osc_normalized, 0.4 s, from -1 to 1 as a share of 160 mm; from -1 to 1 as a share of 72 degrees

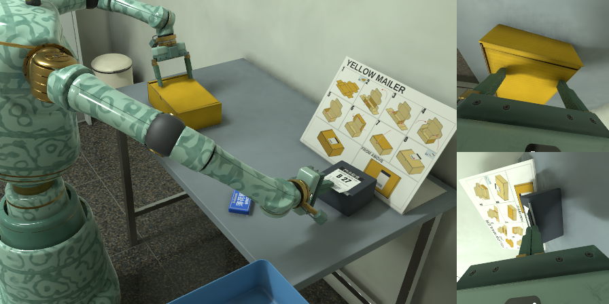R 663 -583 87, 92 24 -30, -29 -7 -95, 0. L 536 138 92, 5 -37 -93, 100 6 3, 105. Base. Camera -44 -1344 864, 39 73 -56, 89 -46 3

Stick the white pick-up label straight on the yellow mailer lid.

[-0.002, -0.001, 0.017, 0.000, 0.000, 0.000, 1.00, 0.000, 0.000, 0.000, 0.000, 0.000, 0.000, -0.91, 0.000, 0.000, 0.000]
